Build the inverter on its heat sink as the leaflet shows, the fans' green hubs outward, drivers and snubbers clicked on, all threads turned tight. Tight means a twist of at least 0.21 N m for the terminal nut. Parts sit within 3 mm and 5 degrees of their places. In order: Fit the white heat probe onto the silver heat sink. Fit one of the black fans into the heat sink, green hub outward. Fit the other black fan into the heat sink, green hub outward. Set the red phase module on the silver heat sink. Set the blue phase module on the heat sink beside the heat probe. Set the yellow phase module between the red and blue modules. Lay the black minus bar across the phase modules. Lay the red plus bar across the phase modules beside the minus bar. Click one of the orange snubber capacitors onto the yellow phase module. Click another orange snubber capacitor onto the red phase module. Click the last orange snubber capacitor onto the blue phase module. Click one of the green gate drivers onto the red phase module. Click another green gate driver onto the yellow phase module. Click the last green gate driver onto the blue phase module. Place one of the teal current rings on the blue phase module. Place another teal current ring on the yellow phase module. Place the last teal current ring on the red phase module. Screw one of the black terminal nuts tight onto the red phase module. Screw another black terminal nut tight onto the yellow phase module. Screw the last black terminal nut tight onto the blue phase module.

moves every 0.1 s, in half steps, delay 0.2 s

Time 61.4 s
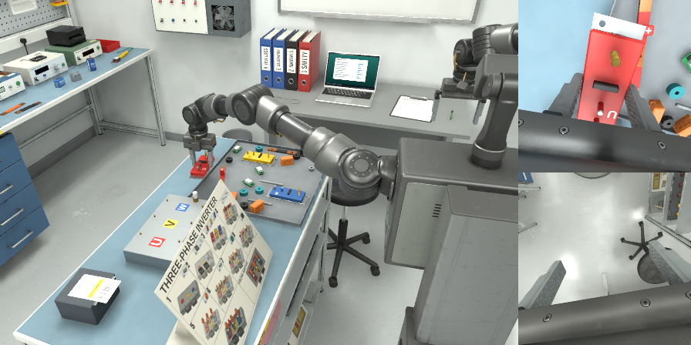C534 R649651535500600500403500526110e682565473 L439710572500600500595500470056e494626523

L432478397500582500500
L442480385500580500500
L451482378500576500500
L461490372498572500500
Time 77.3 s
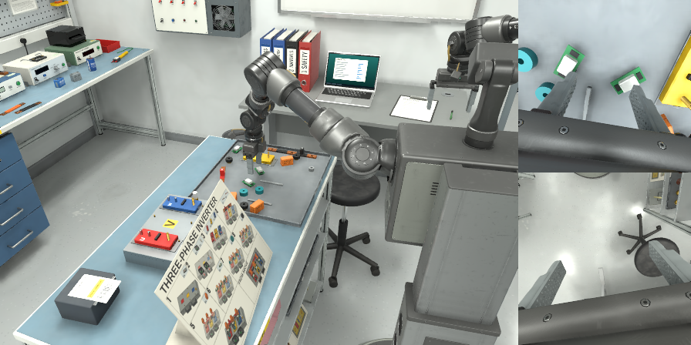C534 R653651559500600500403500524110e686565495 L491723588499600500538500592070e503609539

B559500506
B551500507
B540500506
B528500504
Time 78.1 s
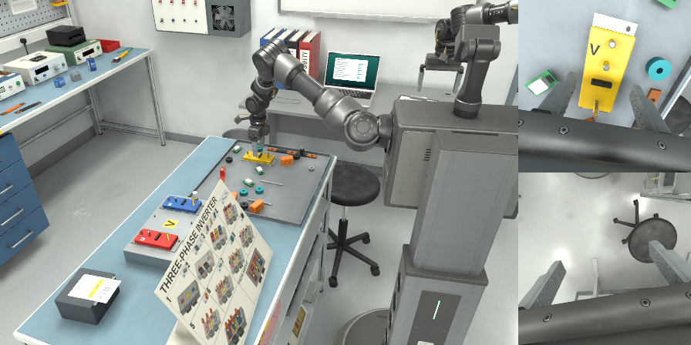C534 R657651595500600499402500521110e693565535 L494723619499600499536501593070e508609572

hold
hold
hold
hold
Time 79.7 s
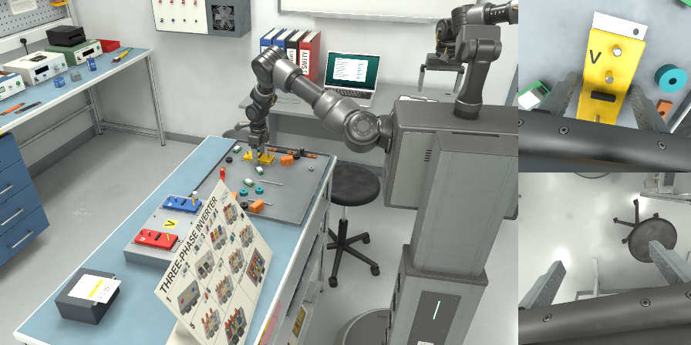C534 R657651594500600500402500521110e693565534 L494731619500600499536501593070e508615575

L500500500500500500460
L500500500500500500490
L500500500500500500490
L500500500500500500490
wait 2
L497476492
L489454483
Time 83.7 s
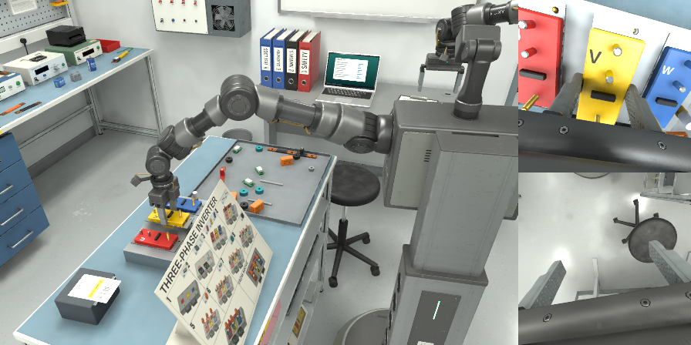C534 R657651594500600500402500521110e693565534 L422716504500600499529501596056e484614506

L502518500
L500510500
hold
hold
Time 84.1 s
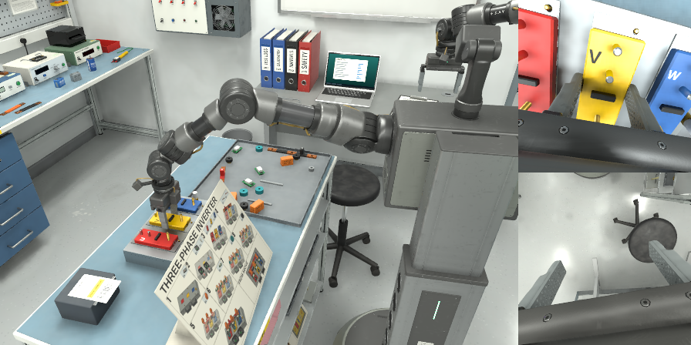C534 R657651594500600500402500521110e693565534 L422720504499600500529501596056e483616506

hold
L502504500500500500511
L500502500
hold
L500500500
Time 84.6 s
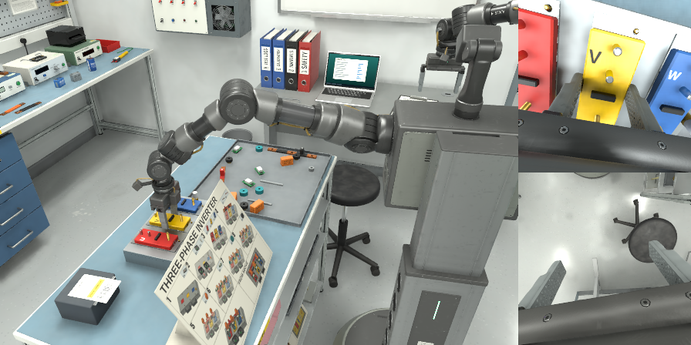C534 R658651594500600500402500521110e693565534 L422720504499600500529501596056e483616506

L502498500
hold
hold
hold
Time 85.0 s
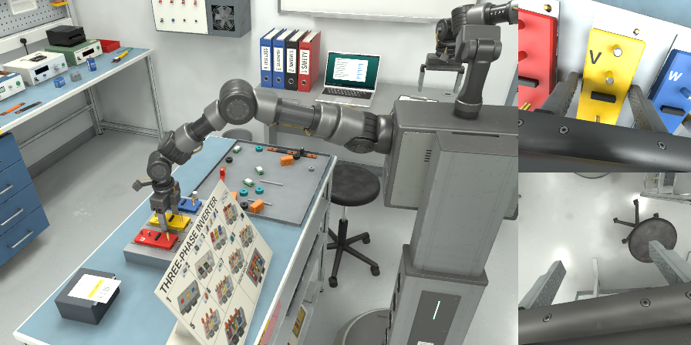C534 R657651594500600500402500521110e693565534 L422720504499600500529501596067e483616506

hold
L500476500
L504452501
L515432508
L535430515500500500460
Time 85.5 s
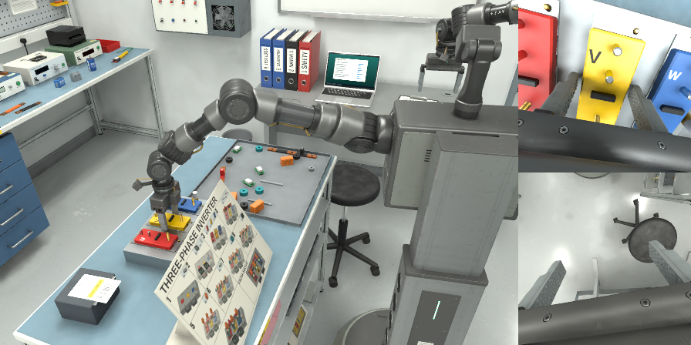C534 R657651594500600500402500521110e693565534 L422719504499600500529501596067e483615506

L563446531
L588470548
L606488563
L616498570
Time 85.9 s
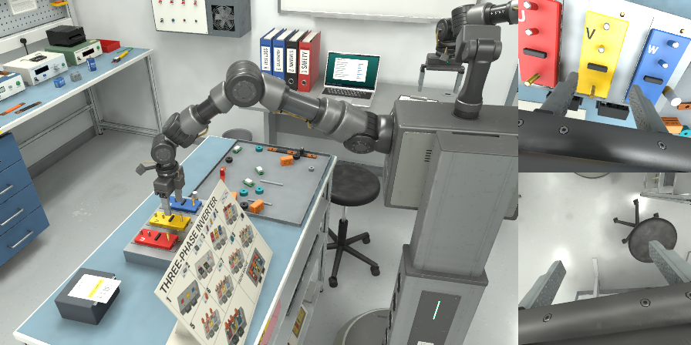C534 R657651594500600500402500521110e693565534 L429706507499600499529501596065e489602507

L618504573e538446527
L616508574
L613510578
L611510583
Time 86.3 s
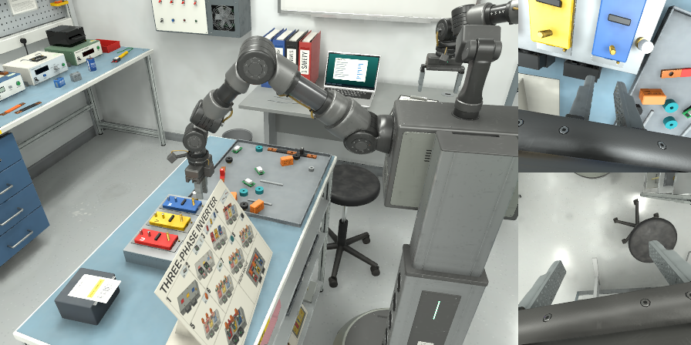C534 R658651594500600500402500521110e693565534 L454705523499600499530501596027e500586513

L608510585
L604510588502502498500
L601510592502512498500
L599510594500524498500
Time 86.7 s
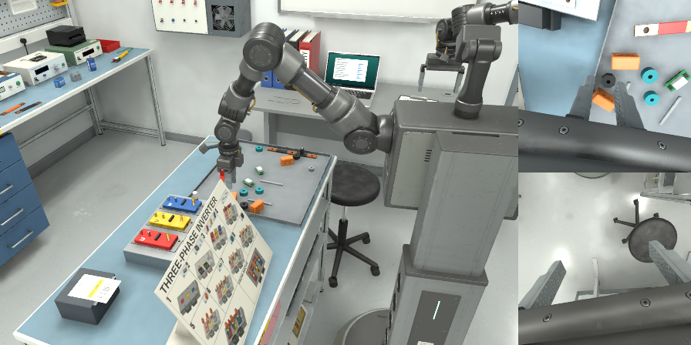C534 R657651594500600500402500521110e693565534 L476707540499600499530501596027e503582521

L597510597500540500500e513502575
L596510599500556500500e516506582
L592512600502566498500e511516577
L588514604502574498500e500530571
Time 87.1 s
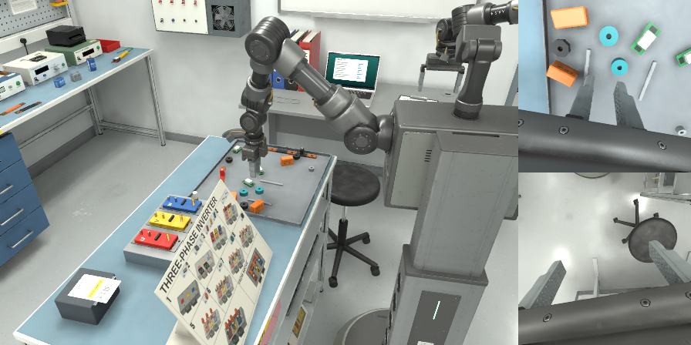C534 R657651594500600500402500521110e693565534 L494709557499600499544501590027e505582531

L585514607502578498500
L581514609502578500500e512536583
L578516614500580500500e521538590
L576518614500578500500e534536592
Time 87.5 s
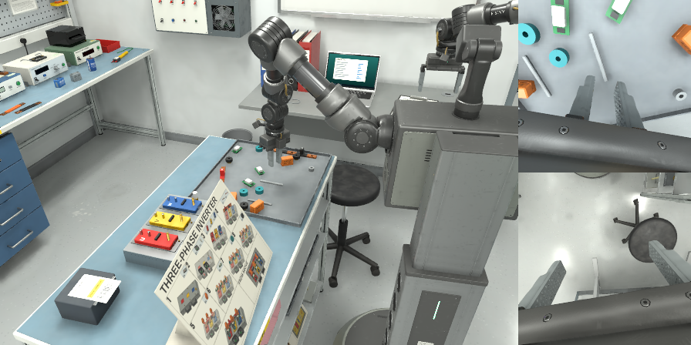C534 R658651594500600500402500521110e693565534 L512712578499600500582501557027e507587547

L572520617502574498500e538540589
L570520617502568498500e535548584
L561518614502560500500e532552576
L554518603502550500500e539546569
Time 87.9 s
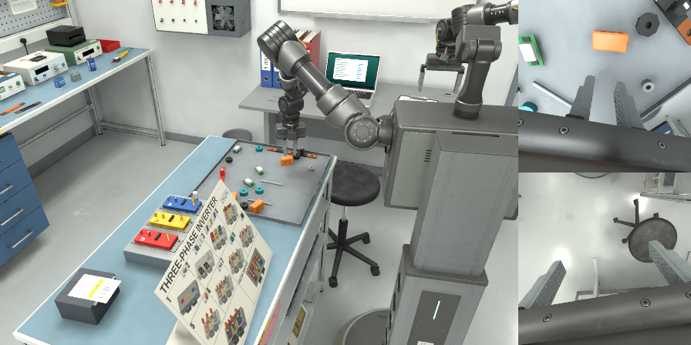C534 R658651594500600500402500521110e693565534 L527716601499600500600501505027e514595567

L543516583502536498500e532538554
L531512558502524500500e521530535
L515504530502512500500e506518515
hold
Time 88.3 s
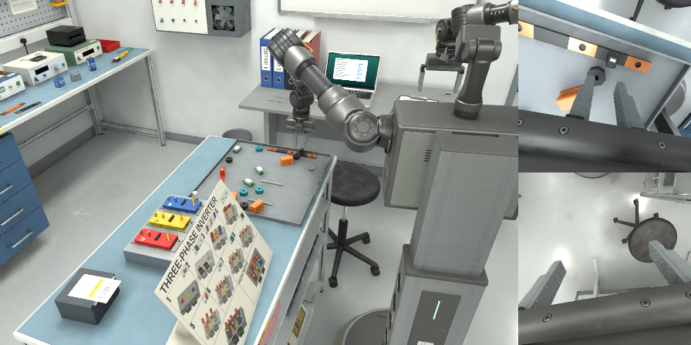C534 R657651594500600500402500521110e693565534 L539720622500600500595500469027e521604581

hold
hold
hold
L500520502
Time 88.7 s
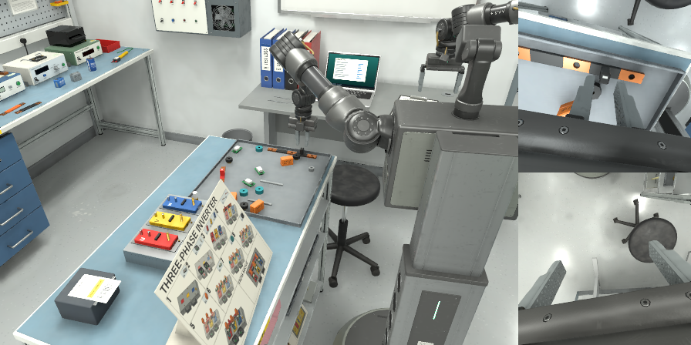C534 R657651594500600500402500521110e693565534 L540720626500600500593500464027e522607583

L500540502500498500500
L498550500
L498542500500498500473
L500526500
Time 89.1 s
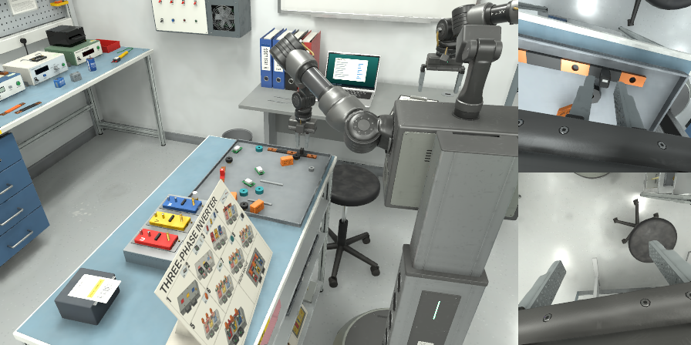C534 R658651594500600500402500521110e693565534 L541724626500600500593500464027e523609585

L502510500
hold
hold
hold
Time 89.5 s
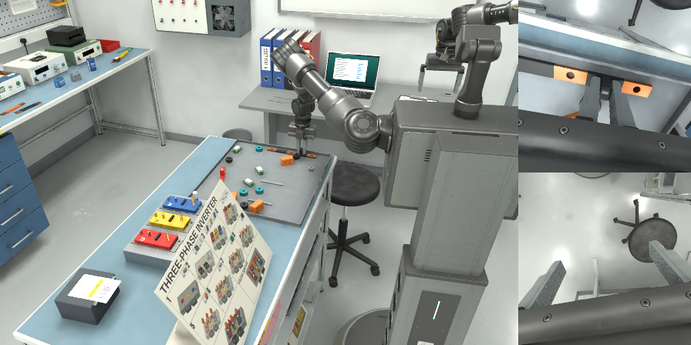C534 R657651594500600500402500521110e693565534 L540730626500600500594500465014e523613587

L500502500
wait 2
L500478498
L495454495
L479438481
L460438460
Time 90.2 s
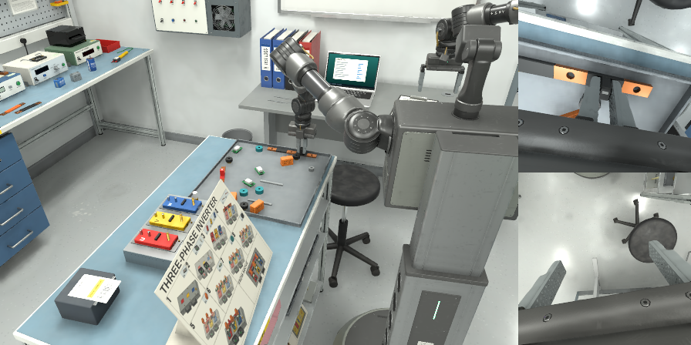C534 R657651594500600500402500521110e693565534 L540728626500600500594500465014e523612587

L432448437
L412462422
L400474412
L399476408
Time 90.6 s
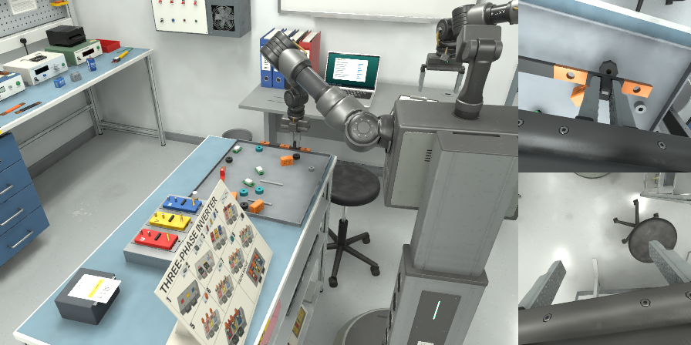C534 R658651594500600500402500521110e693565534 L530716616500600501594500465014e515604576

L399478408
L401478408e450490392
L401478408e467480398
L399478408e482472404
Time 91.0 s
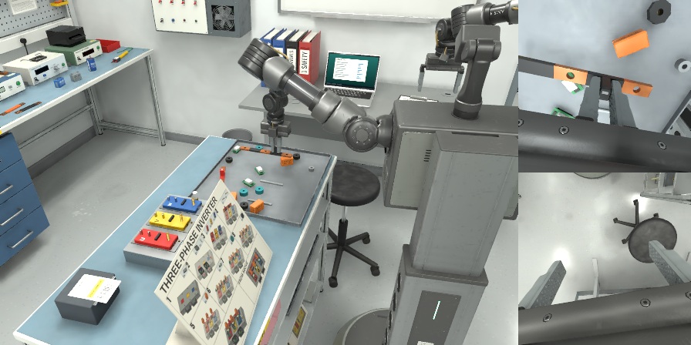C534 R657651594500600499402500521110e693565535 L510712598501600501594499465014e498603553

L397482408500496502500e491472412
L395482406500488502500
L397482408500470502500
L399482408498452502500
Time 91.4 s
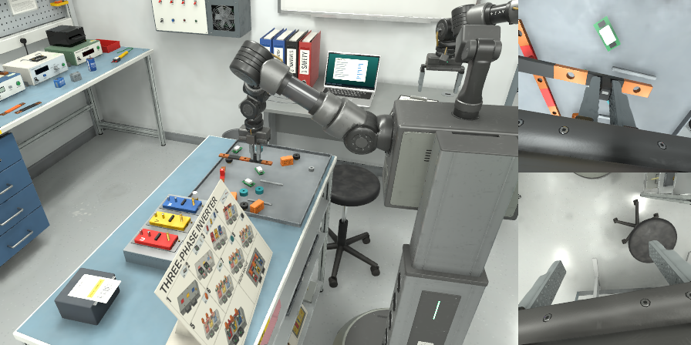C534 R657651594500600499402500521110e693565535 L487708577501600501595500468014e493597529

L399482408498436502500
L400484410500428502500
L400484410500422502500
L402488410498420502500
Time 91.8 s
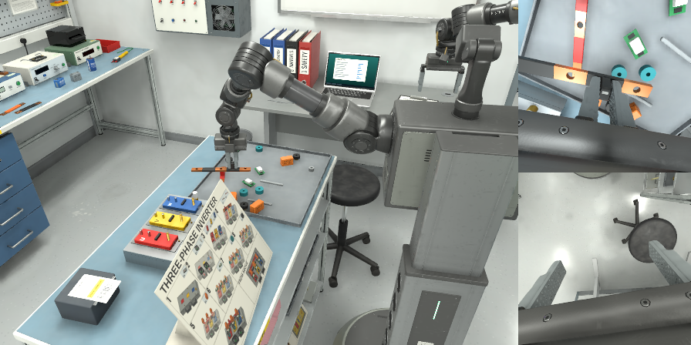C534 R657651594500600500402500521110e693565535 L466705558501600501600499510014e493596515

L402490410498418502500
L399496408498418502500
L400498410498420502500
L400500410498424502500
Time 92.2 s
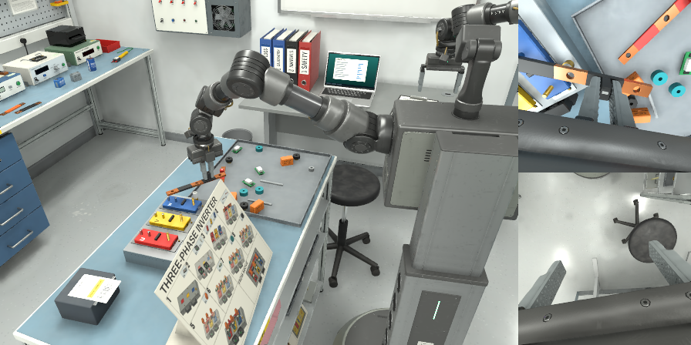C534 R657651594500600500402500521110e693565535 L448704542500600501582499557014e491598508

L406504415498436502500
L416510424498446502500
L437514441498462502500
L456512460498476502500
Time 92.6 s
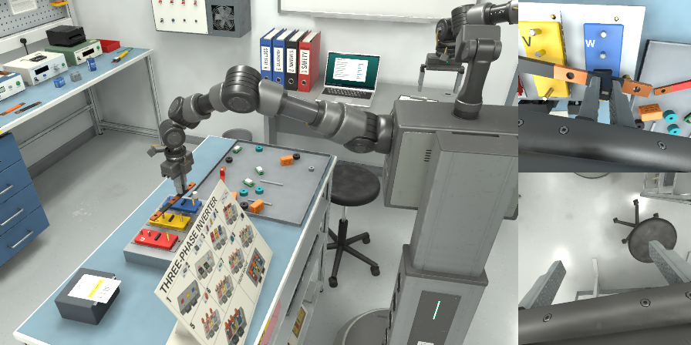C534 R657651594500600500402500521110e693565535 L426705522500600500540500592014e486610505

L477506479498490502500
hold
hold
hold
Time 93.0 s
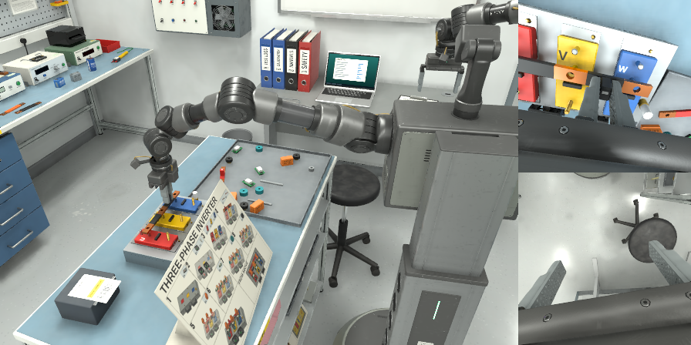C534 R657651594500600500402500521110e693565535 L420708516500600500529500596014e483615506

hold
L500510500
L500522500
L502530500
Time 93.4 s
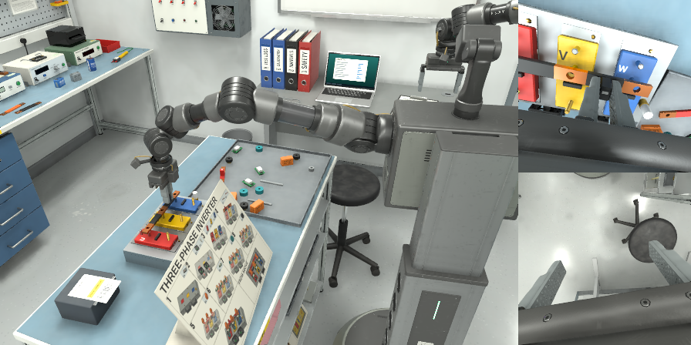C534 R657651594500600500402500521110e693565535 L420707516499600500530500596014e483615506

L502530498
L502518500
hold
L500502500
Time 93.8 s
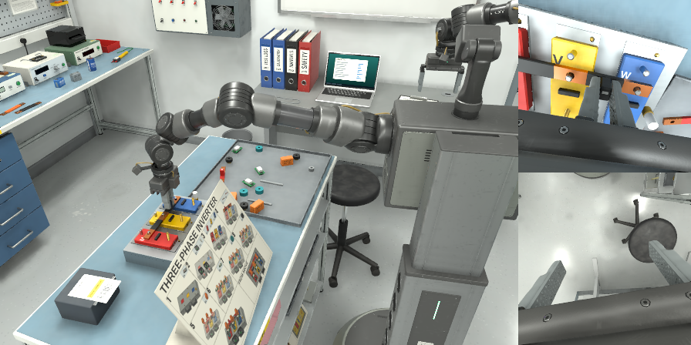C534 R657651594500600500402500521110e693565535 L420714516500600500530500596014e482619505

hold
hold
L500502500500500500511
L500500500
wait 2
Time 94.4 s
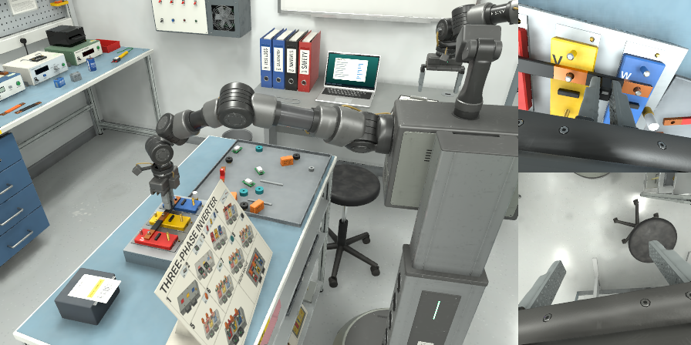C534 R658651594500600500402500521110e693565535 L420714516500600500530500596014e482619505

hold
hold
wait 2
L500478500
L502458502
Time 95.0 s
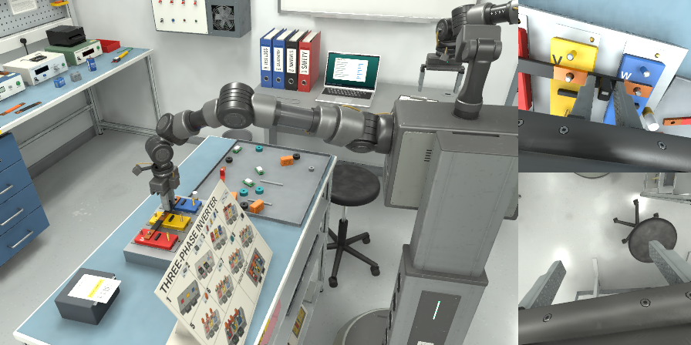C534 R658651594500600500402500521110e693565535 L420714516500600500530500596025e482619505

L508446511500498500500
L518450528500496500503
L531466556500494500500
L543484583500492500500
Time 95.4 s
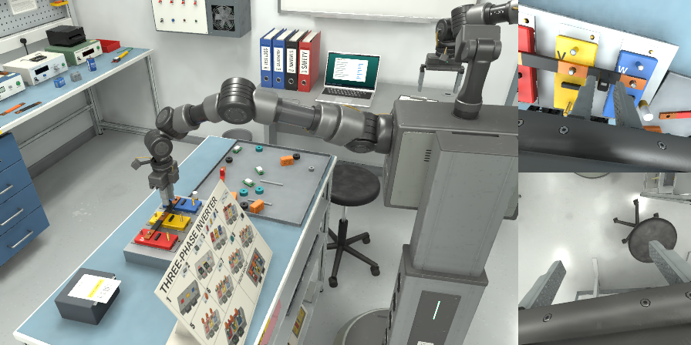C534 R657651594500600500402500521110e693565535 L421706518499600500529500596025e484613506

L552502602500488498500
L557510609500486498500e500502524
L559516613500484500500
L559518611500484500500
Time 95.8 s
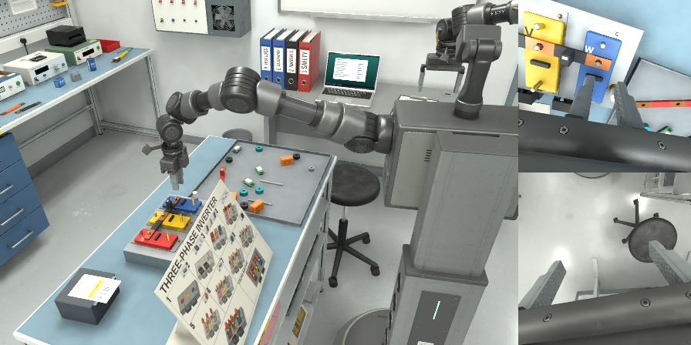C534 R657651594500600500402500521110e693565535 L428703532499600500523500597028e486609509

L559526609500484500500
L559532609500484500500
L557536609502486500500
L556540607502486498500
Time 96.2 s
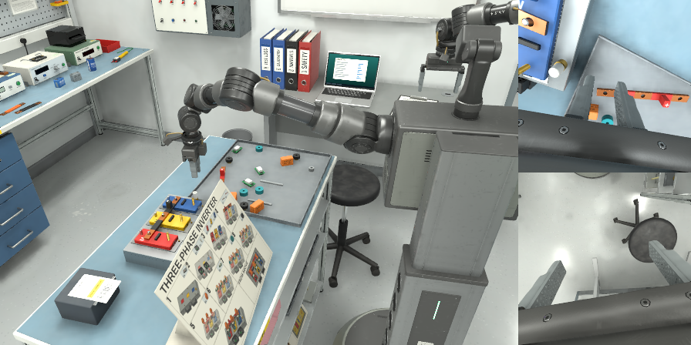C534 R658651594500600500402500521110e693565534 L440707555499600499512501599028e484612516

L553542599500488498500
L548542590500490500500
L537536569500492500500
L525526547
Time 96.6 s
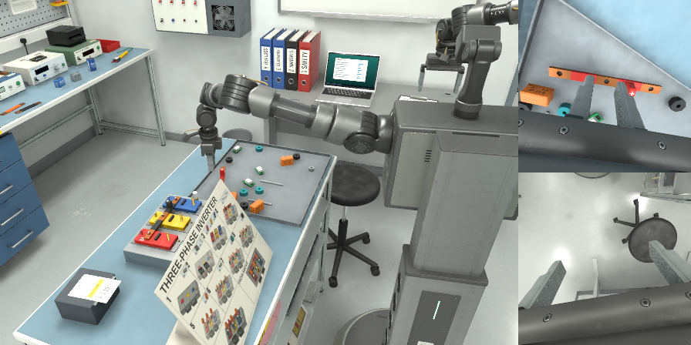C534 R657651594500600500402500521110e693565534 L451715577500600499502501600028e482621528

L514512524
hold
hold
hold
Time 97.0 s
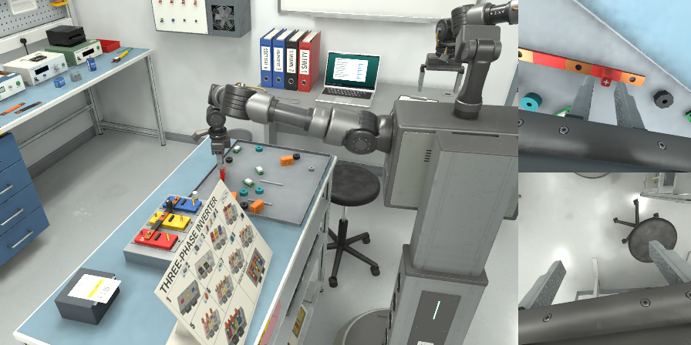C534 R657651594500600500402500521110e693565534 L457720588500600499498501600028e482630536

hold
L502522502
L504542501
L504550501
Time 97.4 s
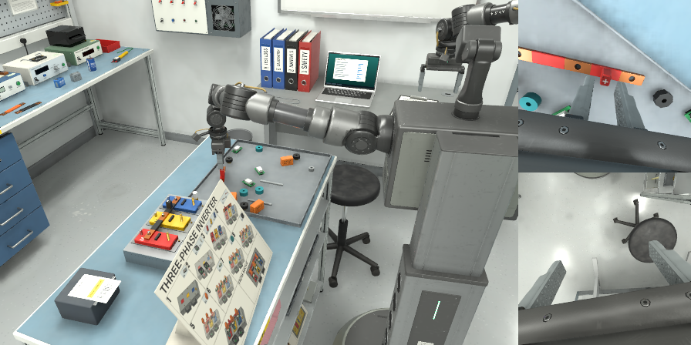C534 R657651594500600500402500521110e693565534 L457720588500600499499501600028e482630536

L500542500500500502472
L500526500
L502510500
hold
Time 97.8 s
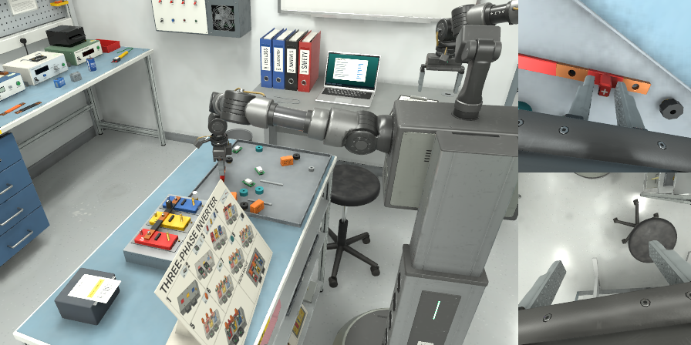C534 R657651594500600500402500521110e693565534 L458729588500600499499501600028e481635537

hold
hold
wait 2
L497478496500498500500
L490456489500492500500
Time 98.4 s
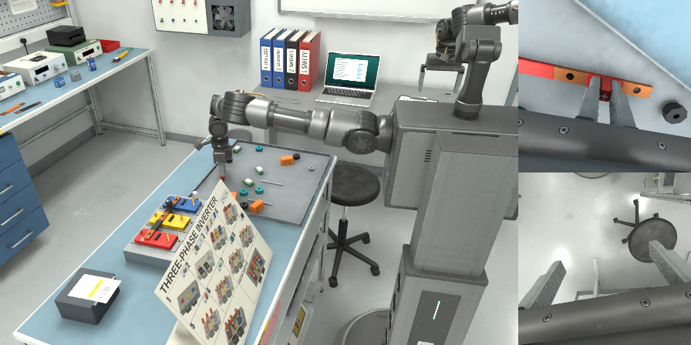C534 R657651594500600500402500521110e693565534 L458730588499600500499500600014e481636537

L471440468500478500500
L454440446500460500500
L436446427500442500500
L427452416500428500500
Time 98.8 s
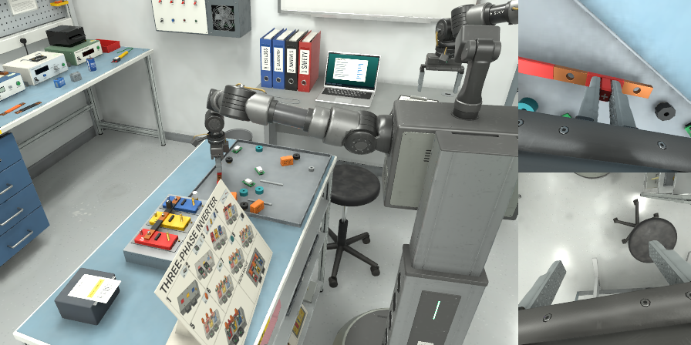C534 R657651594500600500402500521110e693565534 L452721582500600500484500599014e482628533

L428460414498420500500
L435464415498418500500
L446468419498420500500
L450470421498420500500
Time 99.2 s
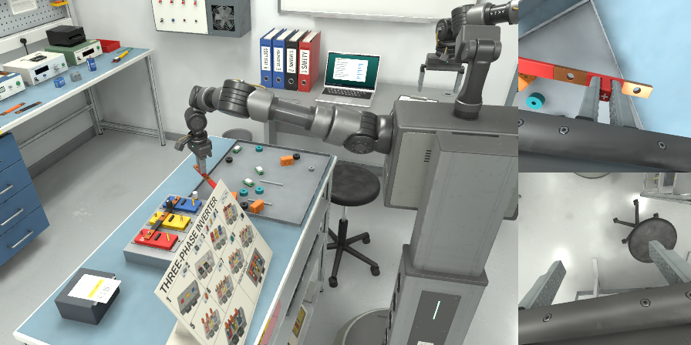C534 R657651594500600500402500521110e693565534 L440714567500600500440500580014e482623526

L452472422498418500500
L454472424500420500500
L456472424500420500500
L460474421498420500500e499498494
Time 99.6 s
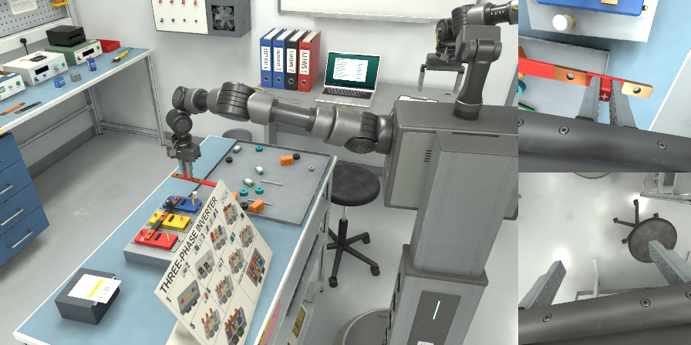C534 R657651594500600500402500521110e693565534 L429708552500600500406500534014e481623520

L462476421498418498500e502494500
L462474419498418500500e500502500
L463476415500420500500e496518503
L465480412500420500500e494524503
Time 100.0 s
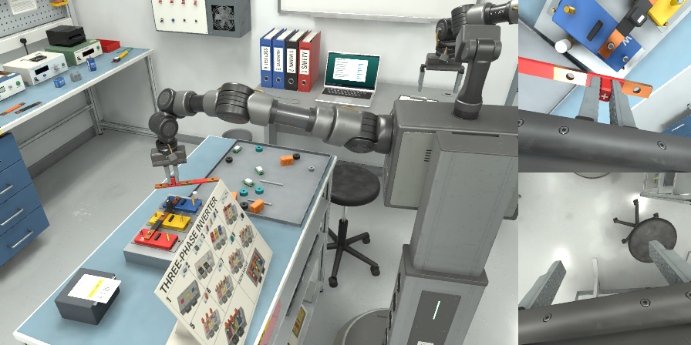C534 R657651594500600500402500521110e693565534 L420703535501600500403501476014e481623518

L464486404500418500500e493538505
L465492400498422500500e489548496
L469502399498428500500e491548479
L471508403498438500500
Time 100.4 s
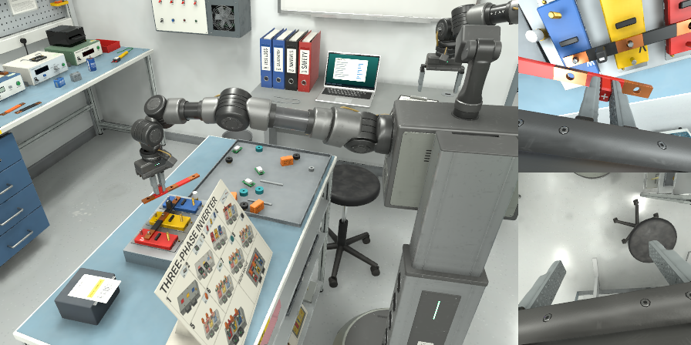C534 R657651594500600500402500521110e693565534 L413700517501600501432501427014e480628518

L480510420500452500500
L487508441500470500500
L494506471500486500500
L499502490
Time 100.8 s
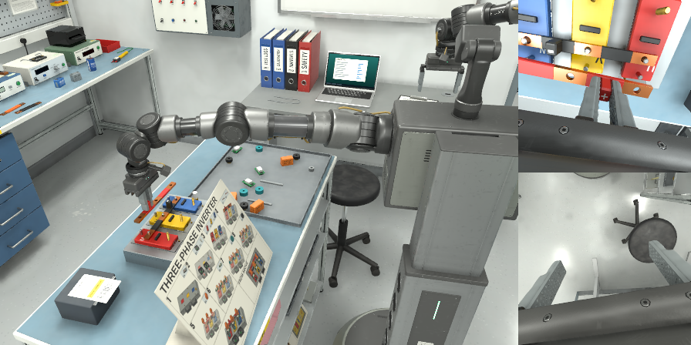C534 R657651594500600500402500521110e693565535 L407702499501600500466501406014e478636512

hold
hold
hold
hold
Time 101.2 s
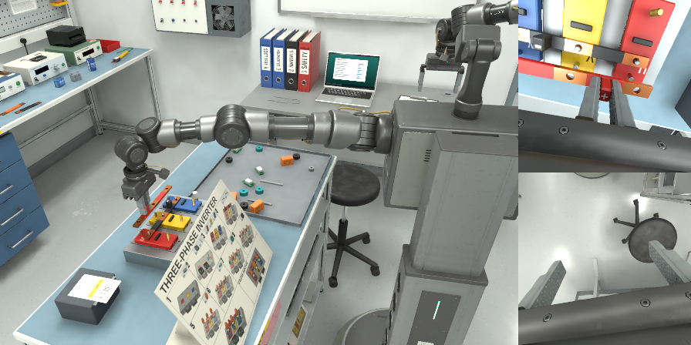C534 R657651594500600500402500521110e693565534 L407703497501600500470500405014e478637510

L502496500
L504496499
hold
hold
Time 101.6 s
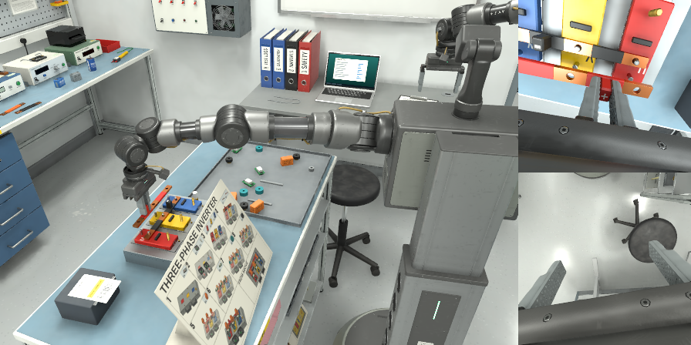C534 R657651594500600500402500521110e693565534 L407703497501600500470500405014e478637510

L502496500
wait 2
L502520502500498500500
L500540502e498504488
L500542502e501504490
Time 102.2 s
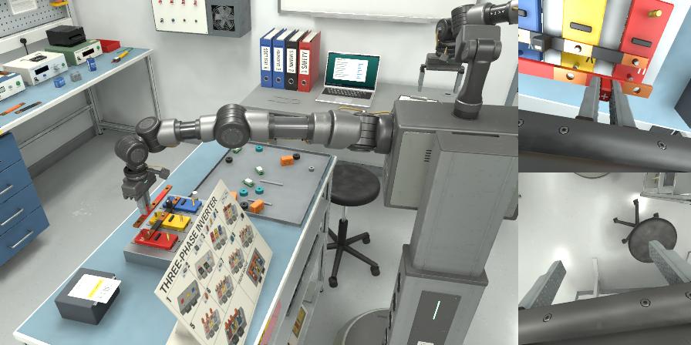C534 R657651594500600500402500521110e693565534 L407702496501600500470500405014e478637510

L500530500502500502500e499508490
L502526500e499514494
L502526500e499514494
L502516500
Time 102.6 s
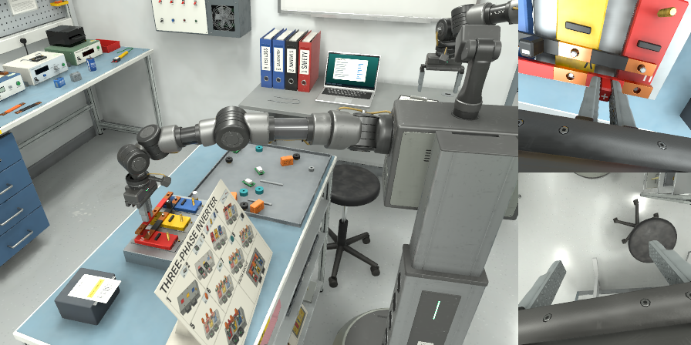C534 R657651594500600500402500521110e693565535 L407711497500600501471501404014e478639508

hold
hold
hold
L502502500500500498511
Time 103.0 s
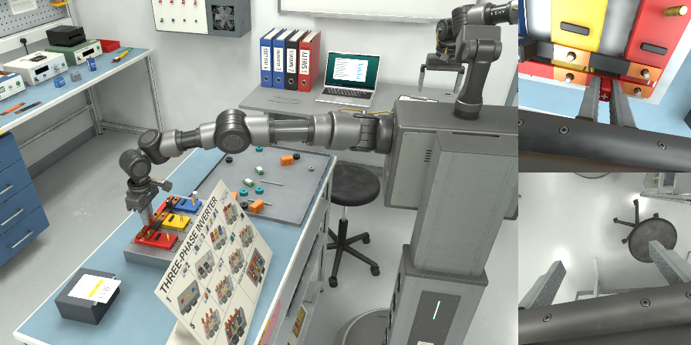C534 R658651594500600500402500521110e693565534 L407714497500600500470500404014e478640507

L502500500e500496498
L502498500500500500500
hold
hold
L500500502
